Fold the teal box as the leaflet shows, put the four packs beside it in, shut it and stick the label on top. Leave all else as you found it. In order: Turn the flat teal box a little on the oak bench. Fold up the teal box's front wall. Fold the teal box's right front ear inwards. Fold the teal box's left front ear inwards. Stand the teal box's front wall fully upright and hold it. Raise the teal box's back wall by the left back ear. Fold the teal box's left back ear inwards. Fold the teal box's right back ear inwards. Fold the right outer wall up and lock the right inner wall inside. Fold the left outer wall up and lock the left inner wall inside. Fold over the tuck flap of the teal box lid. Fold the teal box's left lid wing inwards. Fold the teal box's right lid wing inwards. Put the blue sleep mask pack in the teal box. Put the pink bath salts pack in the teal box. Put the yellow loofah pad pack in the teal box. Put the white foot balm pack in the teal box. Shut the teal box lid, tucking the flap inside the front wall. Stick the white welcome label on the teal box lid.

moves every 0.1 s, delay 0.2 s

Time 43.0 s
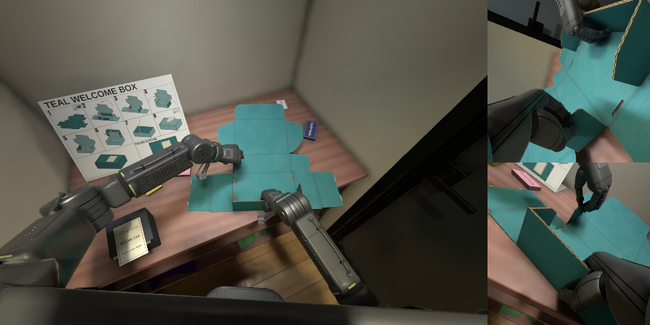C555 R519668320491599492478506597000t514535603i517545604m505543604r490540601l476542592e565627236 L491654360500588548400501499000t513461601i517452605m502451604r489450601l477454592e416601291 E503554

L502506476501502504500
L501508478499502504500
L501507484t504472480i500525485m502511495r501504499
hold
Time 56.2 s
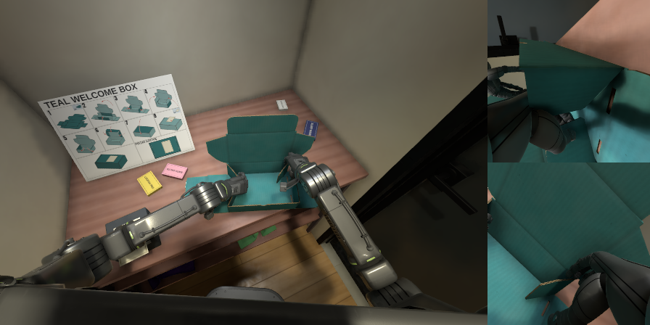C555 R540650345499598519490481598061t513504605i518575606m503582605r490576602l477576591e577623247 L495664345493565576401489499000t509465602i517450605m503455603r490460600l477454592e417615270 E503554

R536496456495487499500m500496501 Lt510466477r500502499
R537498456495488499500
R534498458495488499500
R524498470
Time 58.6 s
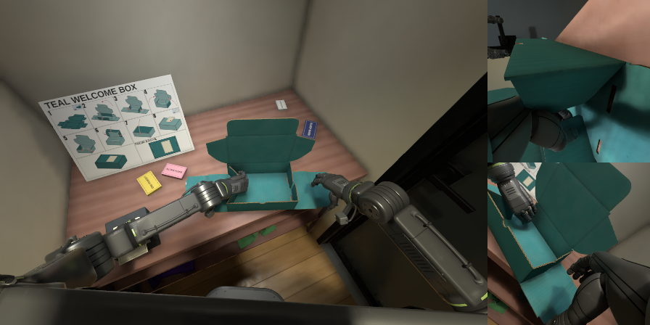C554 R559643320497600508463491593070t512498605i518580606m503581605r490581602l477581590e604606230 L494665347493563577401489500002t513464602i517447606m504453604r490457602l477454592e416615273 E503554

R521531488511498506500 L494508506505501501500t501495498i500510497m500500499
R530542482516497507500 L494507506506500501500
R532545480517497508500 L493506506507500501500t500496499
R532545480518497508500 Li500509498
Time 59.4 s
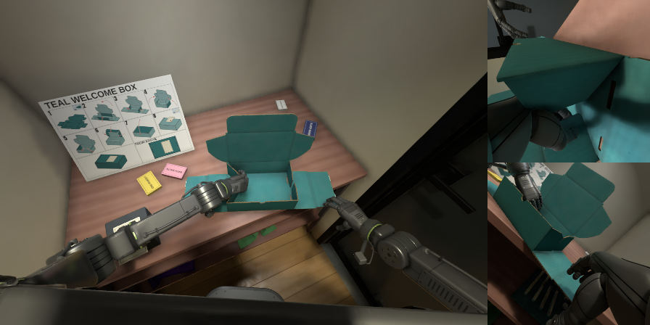C554 R572663311483593533461462584070t512498605i518580606m503581605r490581602l477581589e613593220 L494665348493560580401489500002t515464602i517446606m504453604r490456602l477454592e417616271 E503554

R510550500514496507500
R500539520509497504500
R496525535504498502500
R497511532
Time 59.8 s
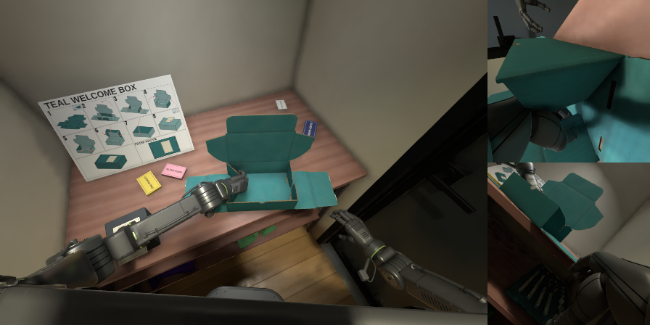C554 R581680308475582551464443574070t512498605i518580606m503581605r490581602l477581589e612597229 L494665348493560580401489500002t514464602i517446606m504453605r490456602l477454592e417616271 E503554

R498504519
hold
hold
hold
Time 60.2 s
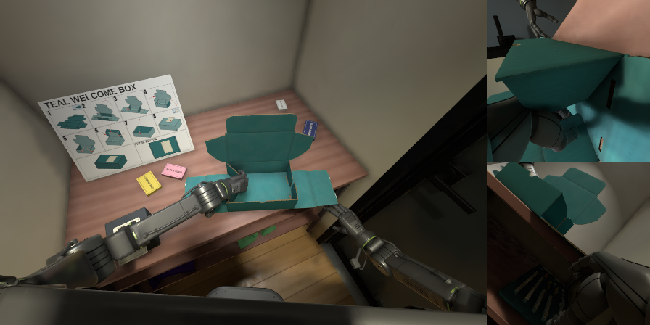C555 R581687317472580554464439571070t512498605i518580606m503581605r490581602l477581589e605605238 L494665348493560580401489500002t514464602i517446606m504453605r490456602l477454592e417616271 E503554

hold
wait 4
R501484506499499499500 Lt500487494i500515495m500503498r500501499
R502468511497498498500 Lt503474485i500523491m500507496r500503498
R502455513495497497500 L494507503504501500500t505467476i500527487m501509495r500504498
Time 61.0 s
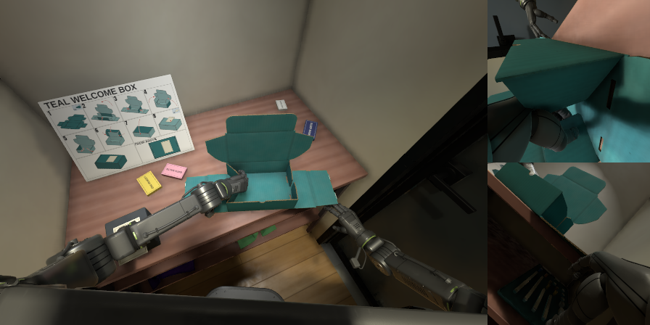C554 R581687318472580554464440571070t512498605i518580606m503581605r490581602l477581589e605605238 L494665348493560580401489499002t514464602i517446606m504453605r490456602l477454592e417616271 E503554

R498451511494497497500 L495507503505501500500
R491447509494497496500 Lt504467476i500526488l500501500
R483444509494496496500
R474442510494490496500 Lm499508496
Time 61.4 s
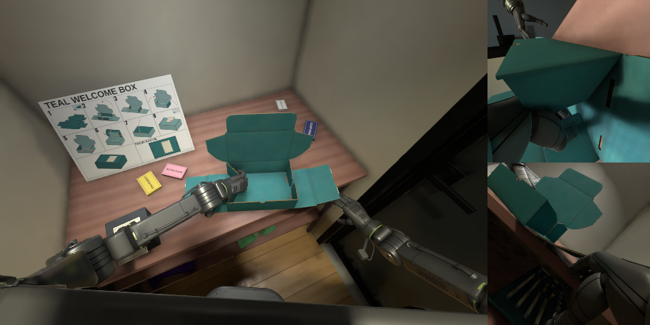C554 R582674321474583549461444573070t512498605i518580606m503580606r490581602l477581589e613595237 L494665348492559580401489499000t515463602i517449605m505455603r490459600l477454592e417617271 E503554

R466443511494484496500
R462451510494481496500
R462460509494481496500
R463471508495482496500
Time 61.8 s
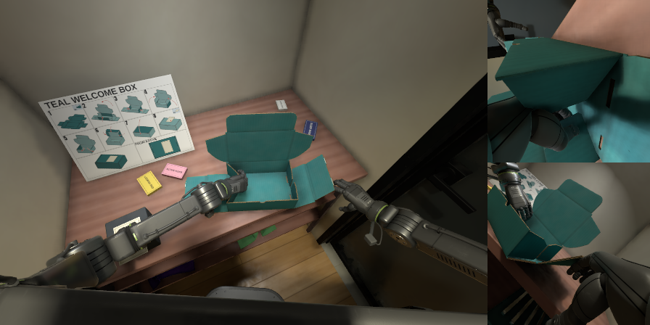C554 R574655324473588540450452572070t512498605i518580606m503581605r490581602l477581589e621581239 L494664348492559580401489499000t516463602i518449605m503456603r490460600l477455592e417617271 E503554

R466478508495483496500i500501499
R470486508496485496500
R477491507497489497500
R485495505498493498500i500503500
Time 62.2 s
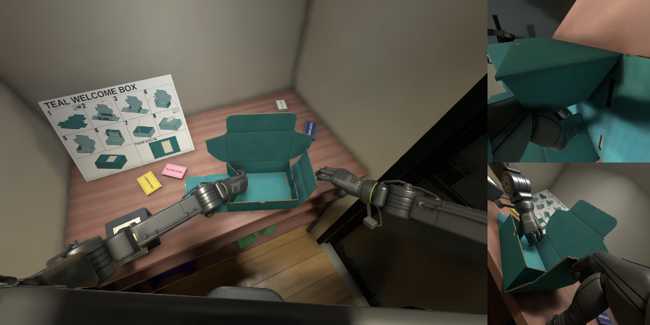C554 R562643327470591528434459563069t512498605i517579606m503581605r490581602l477581589e623570252 L494664348492559580401489499000t516463602i518449605m503456603r490460600l477455592e417617270 E503554

hold
hold
Ri501502500
hold
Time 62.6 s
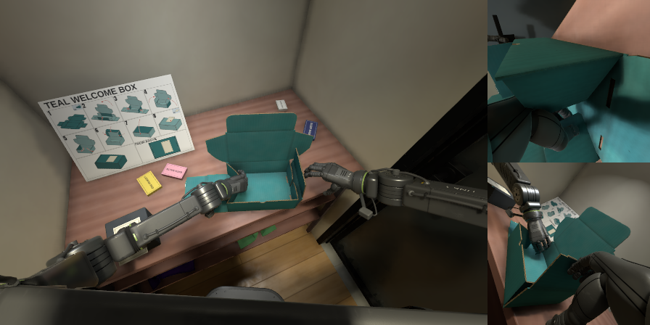C554 R556641328470593523427462557070t512498605i517580605m503581605r490581602l477581589e622565259 L494664348492559580401489499000t516463602i518449605m503456603r490460600l477455592e417617270 E503554

hold
hold
R490498507500493498500t500502500i500499500m500498500r500497500l500497501
R481497513499486497500t500504500i500496500m500495500r500494500l500495502
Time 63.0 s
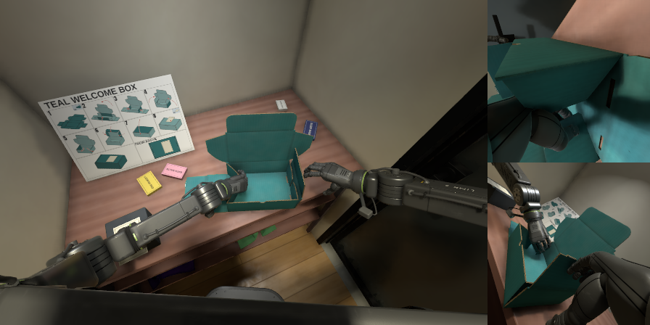C554 R556641328470593523427462557070t512498605i518581605m503581605r490581602l477581589e621565260 L494664348492559580401489499000t516463602i518449605m503456603r490460600l477455592e417617270 E503554

R473500515499483495500t500504500i500496500l500495502
R470506513499483494500t500504500i500496500m500495500r500495500
R471514509500485494500t500504500i500496500m500496500
R474520508501486494500
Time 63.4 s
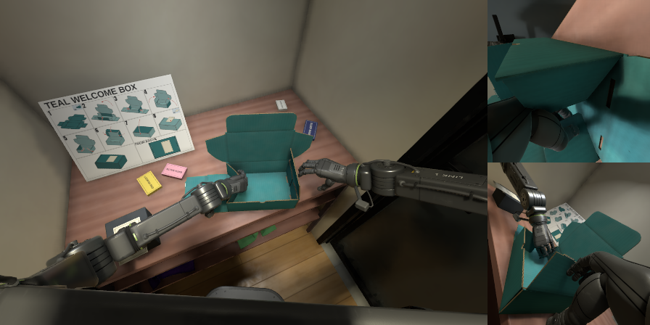C554 R551640331470594518419465547063t513501605i518577606m503577605r490576602l477575592e618563268 L494664348492559580401489499000t516463602i518449605m503456603r490460600l477455592e417617270 E503554

R480525507501486494500t500510500i500496500m500497500 L495507503
R485527506501486493500t501523497i500489499m500493499 L495507502
R489526505501487493500t502530494i500483498m500491498 L494507502
R491524505502488493500t500497500i500499500m500498500r500497500l500498500 L494507501
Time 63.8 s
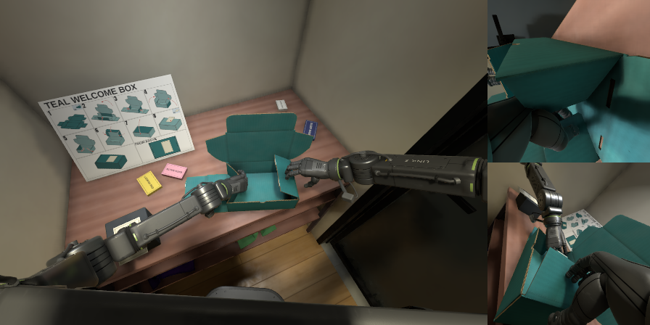C554 R543646334473595514410470532053t513507605i518572606m503573605r490573602l477575592e611564280 L494664348492559580401489499000t516463602i518449605m503456603r490460600l477455592e417617270 E503554

R493522506502489491500i500502501m500500501r500494500l500496500
R492524510502489489500t500487502
R494521512502491487500t500494500i500502500
R496521511503492485500t500499500m500499500l500498500
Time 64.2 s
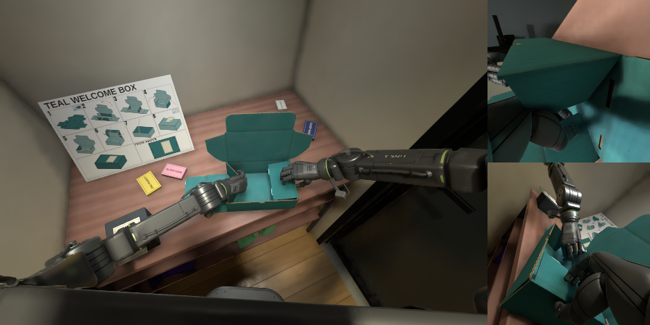C554 R541653336478597512405476519034t513519603i518565605m503567605r490571602l477573592e603566287 L493664348492559580401488499000t516463602i518450605m503456603r490460600l477455592e416617270 E503554

R498522510503494485500t500501500
R499522510502496485500t500503500i500501500r500497500
R500517508502496488500t500505500r500495500l500496500
R500510507501496491500t500505500r500495500
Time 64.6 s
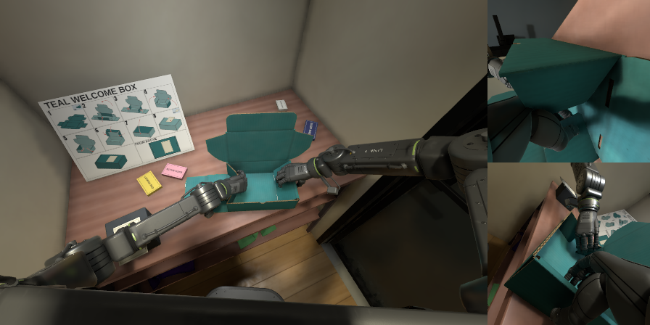C554 R540661339494599513400493506043t513511604i518566605m504566605r490567602l477569592e595566294 L494664348492560580401488499000t516462602i518450605m503456603r490460600l477455592e417616270 E503554

R500505504502497495500t500505500r500495500l500496500
R500502502502498498500t500504500i500501500r500501500l500496500e500501499
R501501500503499501500t500506499i500496500m500498500r500499500
R503500500503500503500t500506499
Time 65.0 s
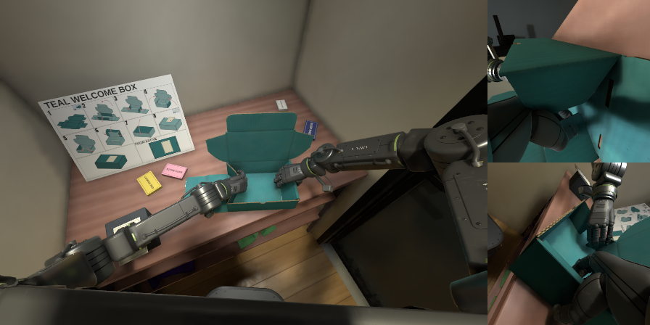C555 R540666341504599514400504501038t513516604i518566605m503566605r490562602l477565592e589565298 L494664347492560580401489499000t516462602i518450605m503456603r490460600l477455592e417616270 E503554

R504500500503500505500i500495500m500497500r500499500l500499500
R504499500503500505500t500506499i499495499m500497499r500499500l500498500
R504499500503499505500t500506499i499494499m500497499r500498500
R504498500503499505500t501506499i499492499m500496499l500498500
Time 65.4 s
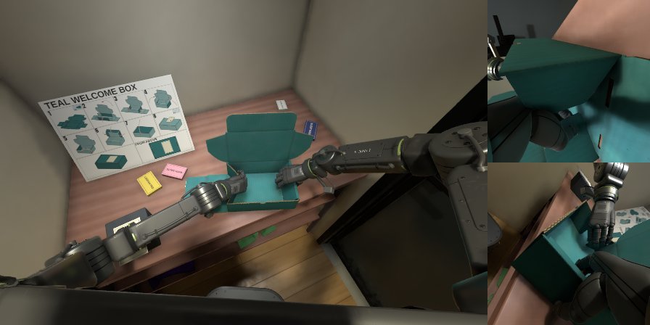C555 R541666341502598518400501500032t513520604i518565605m504565605r490562602l477562592e592567296 L494665347492560580401489499000t516462602i518450605m503456603r490460600l477455592e417616270 E503554

R504498500503499505500t501506499i500492499m500496500r500497499
R504498499503499505500t501506499i500491499m500495500r500496499l500499500 L495508502
R504499499503499505500t500507498i500490498m500495499l500498500
R504499500502500504500t500508498i500489498m500494499
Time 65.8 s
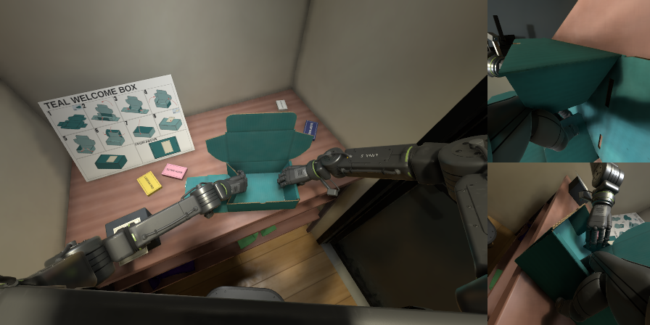C555 R542666341496598521400496499025t513525603i517563605m504563605r490561602l477560592e595570292 L494664347492560580401489499000t516462602i518450605m503456603r490460600l477455592e417616270 E503554

R504499500502499504500t501509497i500487497m500493498r500496499l500498500
R503499500502498505500t501510497m500492498r500495499
R502499500503498506500t501510497i499486497
R502498500503498506500t501511497i499485497r500495499l501498500
